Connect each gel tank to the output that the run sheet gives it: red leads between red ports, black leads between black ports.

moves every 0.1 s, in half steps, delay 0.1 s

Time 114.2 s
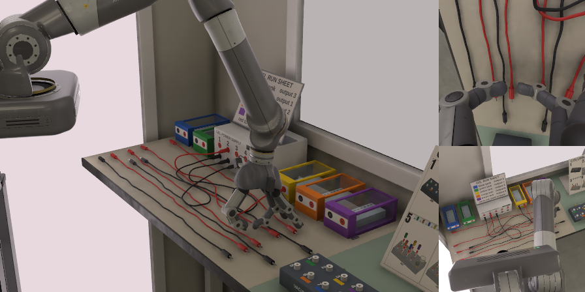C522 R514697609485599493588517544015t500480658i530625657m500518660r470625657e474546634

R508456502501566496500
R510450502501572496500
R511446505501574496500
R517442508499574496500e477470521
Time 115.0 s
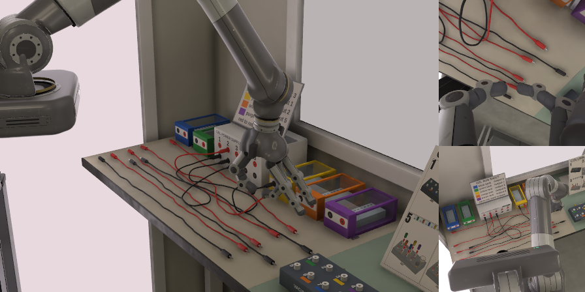C522 R520675612492600506582510443015t500480658i530625657m500518660r470625657e466534640

R531464516497572497500e485506539
R533478516496572499500
R531488516496574499500
R529502515494574499500
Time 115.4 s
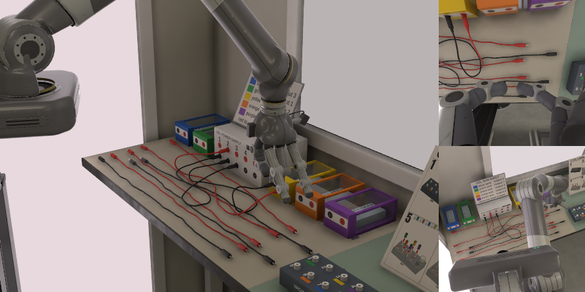C522 R527667615497600506538506408015t500480658i530625657m500518660r470625657e463535649

R527514515494574499500
R525528514496574499500
R524540512496574501500
R520550511496574501500e510578537
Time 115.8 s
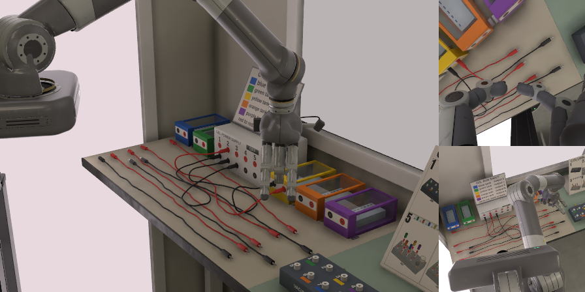C522 R533669618500600502482502402015t500480658i530625657m500518660r470625657e463545658

R519554508496574501500
R513552507496572501500
R510546502496570501500
R505538503498560501500
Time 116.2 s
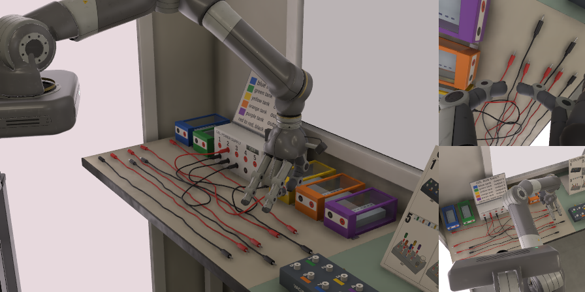C522 R537681620498600499431498427015t500480658i530625657m500518660r470625657e465562665

R503532503498548501500
R502524500500532502500
R502516500500520502500
R502508500500510500500
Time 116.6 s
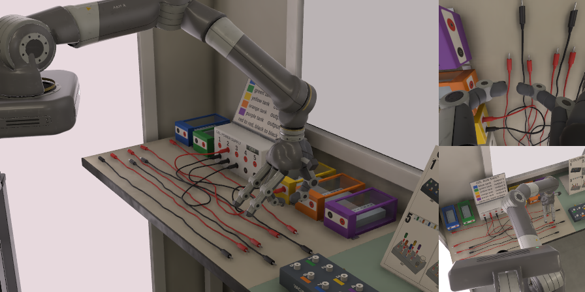C522 R538688621496600498410496456015t500480658i530625657m500518660r470625657e466571666

R500502500
hold
hold
R500514500500492500500
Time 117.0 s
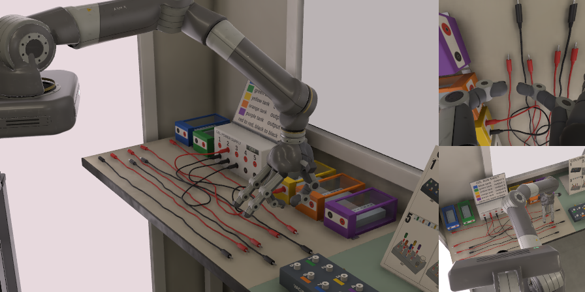C522 R538689621496600499408496462015t500480658i530625657m500518660r470625657e466573666

R499532504500486500500
R499542504500486500500
R500544502500490500500e502530499
R500540502500494500500e503532503
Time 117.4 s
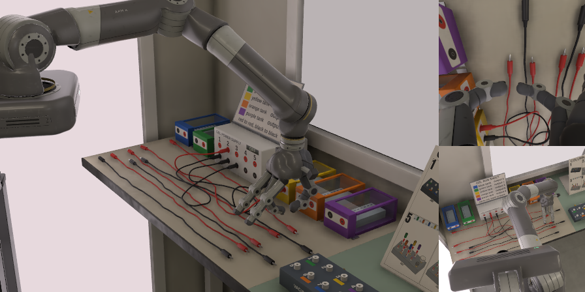C522 R538695621496600498411495455015t500480658i530625657m500518660r470625657e467576665

R500536502500496500500
R502530500500498498500
R500526498
R500514500
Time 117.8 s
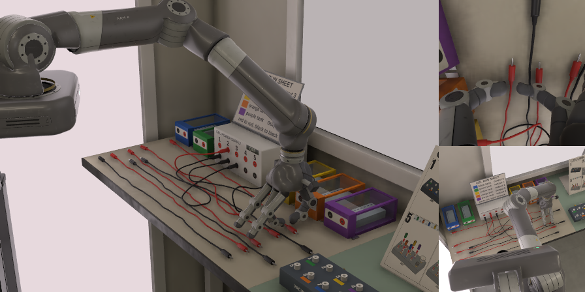C522 R538703622496600498413495452015t500480658i530625657m500518660r470625657e468582664

R500504502
hold
hold
hold
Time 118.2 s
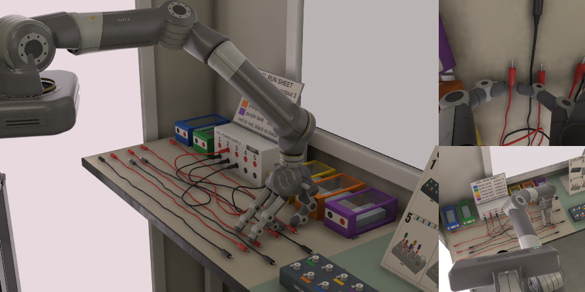C522 R538705622496600498413496452014t500480658i530625657m500518660r470625657e468583664

Rt500504500m500496500
Rt500505500m500495500
Rm500495500
Rt500504500m500495500
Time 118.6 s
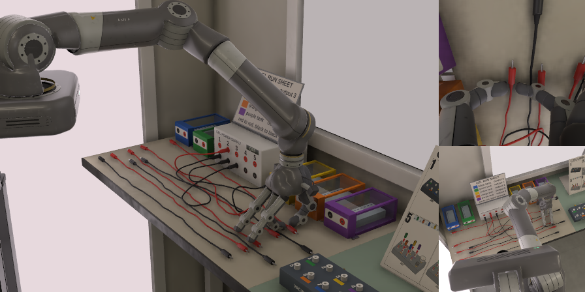C522 R538705622496600498413496452010t500482658i530625657m500515660r470625657e468583664

Rt500503500m500495500
Rt500503500m500495500
Rt500499500m500499500
Rt500502499i500498502m500495498r500498502
